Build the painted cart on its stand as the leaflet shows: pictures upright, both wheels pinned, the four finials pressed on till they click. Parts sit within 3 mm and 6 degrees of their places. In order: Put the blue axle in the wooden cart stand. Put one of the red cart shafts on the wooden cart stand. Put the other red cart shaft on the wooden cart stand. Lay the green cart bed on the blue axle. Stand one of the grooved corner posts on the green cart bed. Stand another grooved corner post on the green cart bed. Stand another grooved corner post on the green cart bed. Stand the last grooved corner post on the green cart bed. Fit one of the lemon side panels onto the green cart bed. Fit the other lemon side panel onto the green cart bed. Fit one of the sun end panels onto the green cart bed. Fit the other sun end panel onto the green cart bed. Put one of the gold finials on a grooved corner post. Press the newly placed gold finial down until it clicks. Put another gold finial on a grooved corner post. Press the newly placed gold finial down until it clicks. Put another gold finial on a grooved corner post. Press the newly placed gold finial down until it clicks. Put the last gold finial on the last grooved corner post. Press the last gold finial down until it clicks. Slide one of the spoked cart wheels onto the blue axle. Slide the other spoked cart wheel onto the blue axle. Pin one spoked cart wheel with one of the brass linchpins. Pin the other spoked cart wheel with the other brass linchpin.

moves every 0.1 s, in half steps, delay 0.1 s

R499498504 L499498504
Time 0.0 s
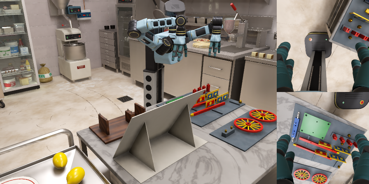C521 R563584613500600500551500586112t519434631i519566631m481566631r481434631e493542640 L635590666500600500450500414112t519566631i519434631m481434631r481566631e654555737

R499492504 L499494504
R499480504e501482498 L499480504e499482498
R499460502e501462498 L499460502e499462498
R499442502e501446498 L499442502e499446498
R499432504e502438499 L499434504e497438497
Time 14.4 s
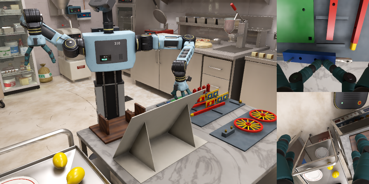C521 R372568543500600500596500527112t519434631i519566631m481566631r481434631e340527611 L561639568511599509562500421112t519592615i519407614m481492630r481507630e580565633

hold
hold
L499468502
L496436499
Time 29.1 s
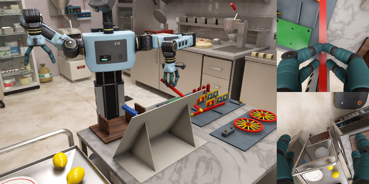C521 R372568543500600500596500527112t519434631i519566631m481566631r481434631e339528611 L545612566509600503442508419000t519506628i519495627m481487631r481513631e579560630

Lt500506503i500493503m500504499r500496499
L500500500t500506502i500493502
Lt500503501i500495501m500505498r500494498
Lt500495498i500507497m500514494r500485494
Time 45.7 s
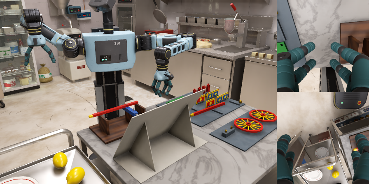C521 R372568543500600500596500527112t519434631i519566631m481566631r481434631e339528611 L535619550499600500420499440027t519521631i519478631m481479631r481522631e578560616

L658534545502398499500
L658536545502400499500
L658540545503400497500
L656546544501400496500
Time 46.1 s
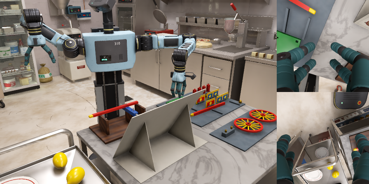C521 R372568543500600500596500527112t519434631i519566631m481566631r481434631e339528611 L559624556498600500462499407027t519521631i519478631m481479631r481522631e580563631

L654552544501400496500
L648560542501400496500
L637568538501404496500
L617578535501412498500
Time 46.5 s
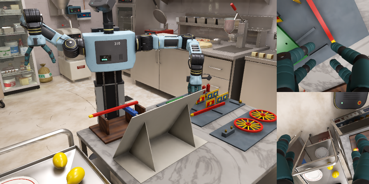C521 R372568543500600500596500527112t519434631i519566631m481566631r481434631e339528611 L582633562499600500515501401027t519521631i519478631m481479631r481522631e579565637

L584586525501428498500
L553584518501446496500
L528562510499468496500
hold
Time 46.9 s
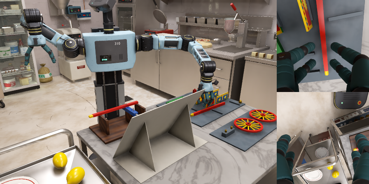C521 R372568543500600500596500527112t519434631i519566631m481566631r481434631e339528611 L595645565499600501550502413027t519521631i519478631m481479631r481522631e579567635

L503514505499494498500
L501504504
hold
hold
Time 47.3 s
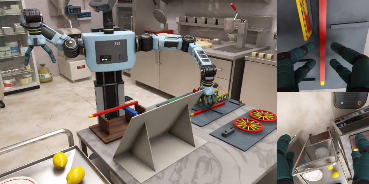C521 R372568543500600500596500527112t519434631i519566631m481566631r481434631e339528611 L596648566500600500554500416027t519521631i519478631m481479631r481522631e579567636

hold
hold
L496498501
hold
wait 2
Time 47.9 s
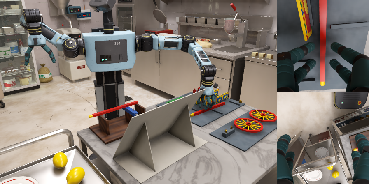C521 R372568543500600500596500527112t519434631i519566631m481566631r481434631e339528611 L596648566500600500554500416027t519521631i519478631m481479631r481522631e579567636

L501514498496500499500
L503528497493500496500
L503534497
L503530497495500496500e503498490
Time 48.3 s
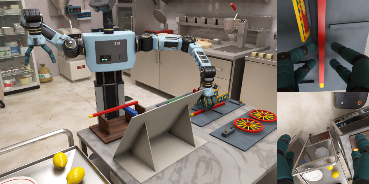C521 R372568543500600500596500527112t519434631i519566631m481566631r481434631e339528611 L596652565501600498554498416027t519521631i519478631m481479631r481522631e579568635

L503520497
L504508493498498499500
L504502493500496500500
L507500490500494500500
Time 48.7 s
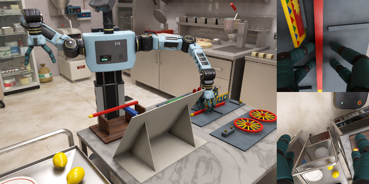C521 R372568543500600500596500527112t519434631i519566631m481566631r481434631e339528611 L597654564502600497554497416027t519521631i519478631m481478631r481522631e579567633

L507502490498492499500
L510502488498492499500
hold
L504502495501496498500m500503500
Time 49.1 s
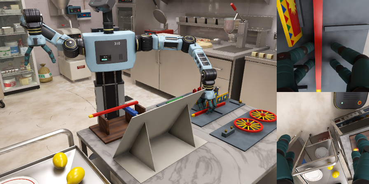C521 R372568543500600500596500527112t519434631i519566631m481566631r481434631e339528611 L598654563502600497557497418027t519521631i519478631m481476631r481522631e579567631

hold
Lm500504500
Lm500505500
hold
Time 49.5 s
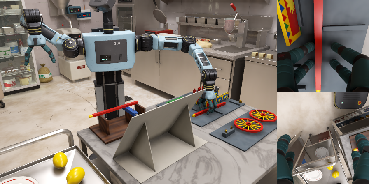C521 R372568543500600500596500527112t519434631i519566631m481566631r481434631e339528611 L598654562502600498558497419027t519521631i519478631m481476631r481522631e579567631

L499502502498500499500m500506500
L495500509498502499500
L490498518496504499500m500507499
L487498521
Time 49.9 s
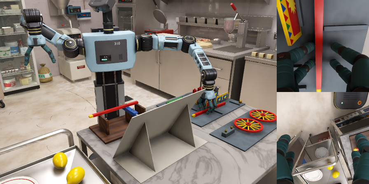C521 R372568543500600500596500527112t519434631i519566631m481566631r481434631e339528611 L598654563502600497557496418027t519521631i519478631m481479632r481522631e579567632

L488496519
L489492517m500499500
L489488516m500497500
L489486516m500496500
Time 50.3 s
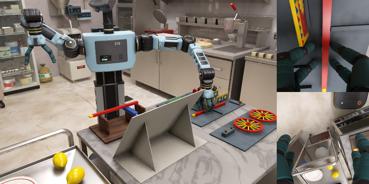C521 R372568543500600500596500527112t519434631i519566631m481566631r481434631e339528611 L596653566503600496557495418027t519521631i519478631m481481631r481522631e579567636

L490486514
L489486516
L489488517
L488492519
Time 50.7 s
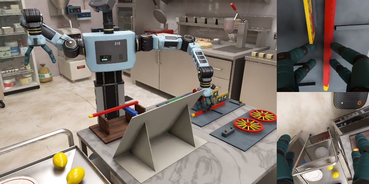C521 R372568543500600500596500527112t519434631i519566631m481566631r481434631e339528611 L595651568503600496557495418027t519521631i519478631m481478631r481522631e579567639

L489494517
L499496502503500503500
L511494484507500504500
L514496481507500504500
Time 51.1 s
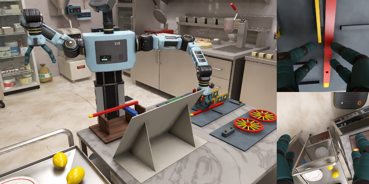C521 R372568543500600500596500527112t519434631i519566631m481566631r481434631e339528611 L594650569502600497557497418027t519521631i519478631m481478631r481522631e579567640

L508496486
hold
hold
L499498502
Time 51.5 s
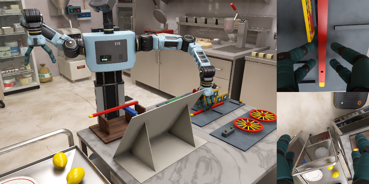C521 R372568543500600500596500527112t519434631i519566631m481566631r481434631e339528611 L595650567500600499557499418027t519521631i519478631m481478631r481522631e579567637

hold
L499502502i500501500m500501500
L499512502
L499520504502502501500
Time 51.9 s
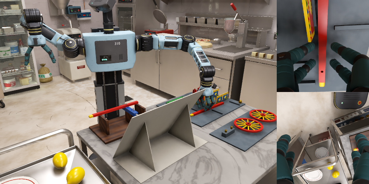C521 R372568543500600500596500527112t519434631i519566631m481566631r481434631e339528611 L595650567500600499557499418027t519521631i519479631m481479631r481522631e579567636

L499524504
L499520502
L499514502500500500500
hold
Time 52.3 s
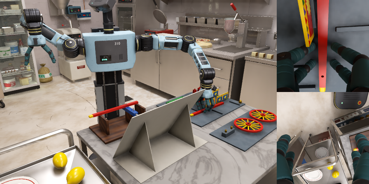C521 R372568543500600500596500527112t519434631i519566631m481566631r481434631e339528611 L596654567500600500556500417026t519521631i519479631m481479631r481521631e579567635

hold
hold
hold
Lt500495500i500510500m500510500r500495500
hold
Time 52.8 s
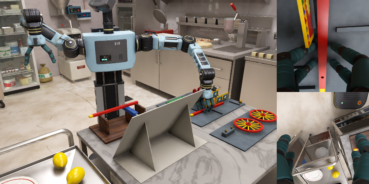C521 R372568543500600500596500527112t519434631i519566631m481566631r481434631e339528611 L596654567500600500556500417025t519521631i519480631m481481631r481521631e579567635

Lt500495500i500504500m500505500r500495500
Lt500494500i500504500m500504500r500494500
Lt500497500
Lt500500499r500493499
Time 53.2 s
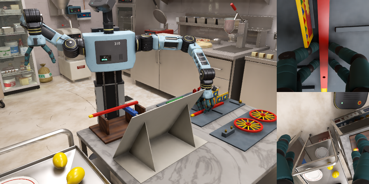C521 R372568543500600500596500527112t519434631i519566631m481566631r481434631e339528611 L596654567500600499556499417014t519516632i519486631m481487631r481519632e579567635

Li500499500m500500499r500492499
Li500499500
Lm500499500
Lt500498499i500506498m500505498r500493497
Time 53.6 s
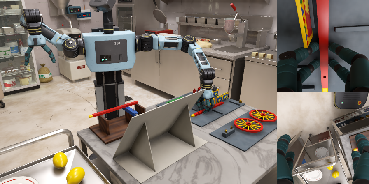C521 R372568543500600500596500527112t519434631i519566631m481566631r481434631e339528611 L596654567500600499556499417015t519517631i519485631m481487631r481519632e579567635

Lt500492497i500515494m500513495r500484493
Lt500487495i500522490m500521490r500477489
Lt500486495i500522489m500521490r500476489
Li500521490
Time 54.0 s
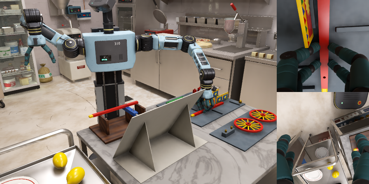C521 R372568543500600500596500527112t519434631i519566631m481566631r481434631e339528611 L596654567500600500556500417010t519515630i519489631m481490630r481516631e579567635

Lt500487495
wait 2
L497470503
L494440500
L472408490
L444396479
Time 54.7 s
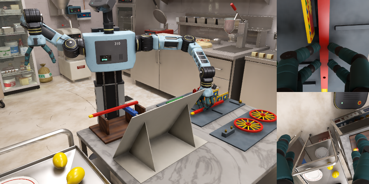C521 R372568543500600500596500527112t519434631i519566631m481566631r481434631e339528611 L595647567500600500556500417010t519515630i519489631m481490630r481516631e579566637

L409398463
L381408450
L361422442
L349434439e500482435
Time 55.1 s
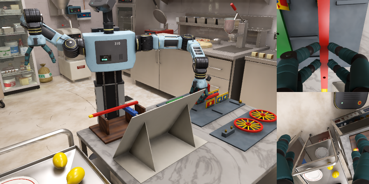C521 R372568543500600500596500527112t519434631i519566631m481566631r481434631e339528611 L579633560501600500556499417010t519515630i519489631m481490630r481516631e579565635

Re501494502 L343442437e497478418
L341444438e492478406
L341448438499502502500e484476393
L339448438
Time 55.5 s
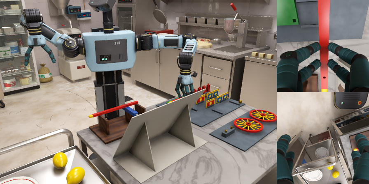C521 R372569543500600500596500527112t519434631i519566631m481566631r481434631e340527611 L555624550501600500556500417010t519515630i519489631m481490630r481516631e579561622

L340450436
L339452438
L337454437r500478491
L338458435e426472370
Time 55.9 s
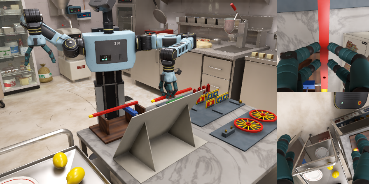C521 R372568543500600500596500527112t519434631i519566631m481566631r481434631e340527611 L531617540501600500556500417010t519515630i519489631m481490630r481516631e573558603

L336464435e414472374
L336470435499502502500
L333478436
L334484434
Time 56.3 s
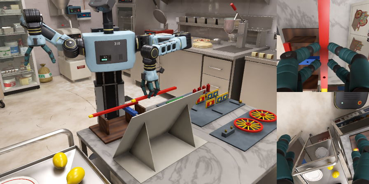C521 R372569543500600500596500527112t519434631i519566631m481566631r481434631e340528611 L506612529501600501555500417010t519515630i519489631m481490630r481516631e558554584

L334494434
L337504437
L350524443
L371546451
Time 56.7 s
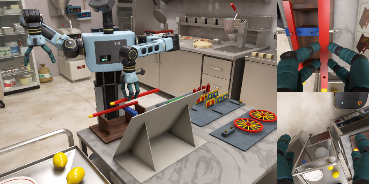C521 R372569543500600500596500527112t519434631i519566631m481566631r481434631e340528611 L481612519501600501555501417010t519515630i519489631m481490630r481516631e537554570

L406566466
L442576479
L474560490
L490536497
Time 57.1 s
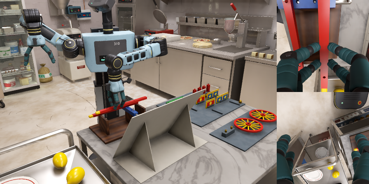C521 R372569543500600500596500527112t519434631i519566631m481566631r481434631e340528611 L469622514500600501555501416010t519515630i519489631m481490630r481516631e525560565

hold
hold
hold
hold
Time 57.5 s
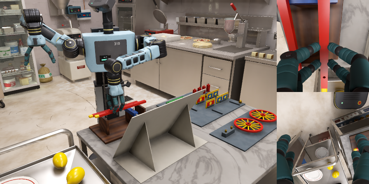C521 R372569543500600500596500527112t519434631i519566631m481566631r481434631e340528611 L468624514500600500555500416010t519515630i519489631m481490630r481516631e525561565

hold
hold
L503498503
hold
L503498503
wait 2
L501504502
L501510502499500502500
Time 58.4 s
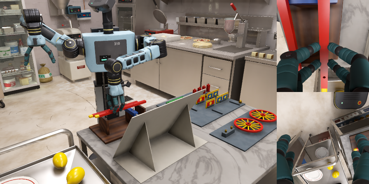C521 R372569543500600500596500527112t519434631i519566631m481566631r481434631e340528611 L468624514500600500555500416010t519515630i519489631m481490630r481516631e525561565

hold
hold
hold
hold
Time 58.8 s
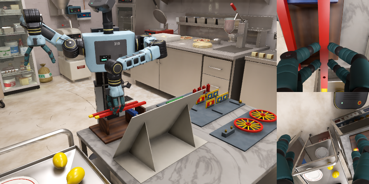C521 R372569543500600500596500527112t519434631i519566631m481566631r481434631e340528611 L468626514499600500555500416010t519515630i519489631m481490630r481516631e525562565

hold
L501500502500498500500
L499502502
L499504502
L499508502
L501512502
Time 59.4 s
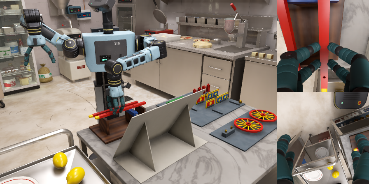C521 R372569543500600500596500527112t519434631i519566631m481566631r481434631e340528611 L468627514499600500556501417010t519515630i519489631m481490630r481516631e525562565

L501514502t500486494m500521489r500479491
L501514502
L501514502
L501514502
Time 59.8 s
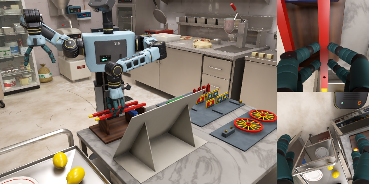C521 R372569543500600500596500527112t519434631i519566631m481566631r481434631e340528611 L468629514499600500556501417010t519515630i519489631m481490630r481516631e525563565

L501514502
L501514502
L501512502
hold
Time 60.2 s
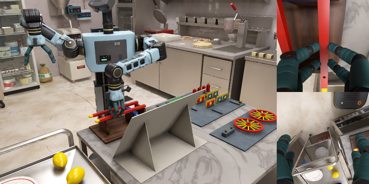C521 R372569543500600500596500527112t519434631i519566631m481566631r481434631e340528611 L468631514499600500556501417010t519515630i519489631m481490630r481516631e524564565

L501504504
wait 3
L501500502t500492497i500513494m500513494r500487495
Lt500499499i500502499m500502499r500498499
Lt500502500i500498500m500498500r500502500
Lt500504500i500496500m500496500r500504500
Lt500508500i500489500m500489500r500507500
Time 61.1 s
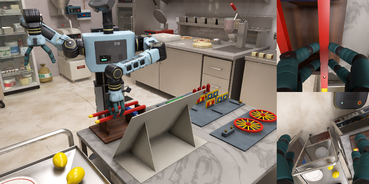C521 R372569543500600500596500527112t519434631i519566631m481566631r481434631e340528611 L468632514499600500556500417014t519517630i519487631m481488630r481518631e524565565

Lt500513501i500484500m500484500r500511500
Lt500508501i500488500m500487501r500508500
hold
hold
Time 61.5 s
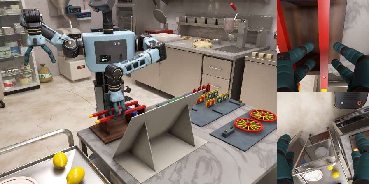C521 R372569543500600500596500527112t519434631i519566631m481566631r481434631e340528611 L468632514499600500556501417038t519528631i519474631m481474631r481527631e524565565

Lm500499500
L505488504
L514464510502500501500
L532442524503500503500
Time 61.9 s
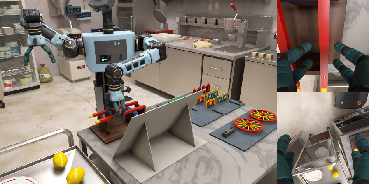C521 R372569543500600500596500527112t519434631i519566631m481566631r481434631e340528611 L469631514499600500556501417039t519528631i519472631m481473631r481528631e525564565

L564438546505498504500
L598450571507498506500
L626470589508498507500
L643486603510498507500
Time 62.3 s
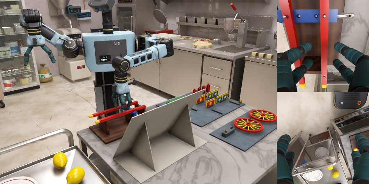C521 R372569543501600500596499527112t519434631i519566631m481566631r481434631e340528611 L480622522496600502556504417039t519528631i519472631m481473631r481528631e541560571

L649500609510498507500e641494600
L651508611511498505500
L649514611509498505500
L648520613508496502500
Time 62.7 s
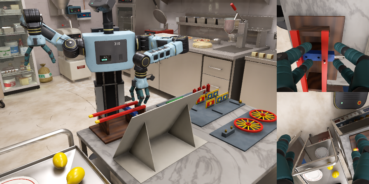C521 R372569543501600500596499527112t519434631i519566631m481566631r481434631e340528611 L503623538493600506557509418039t519528631i519472631m481473631r481528631e563559588

L648526613
L647530617
L642534619502498499500
L636536624501496496500
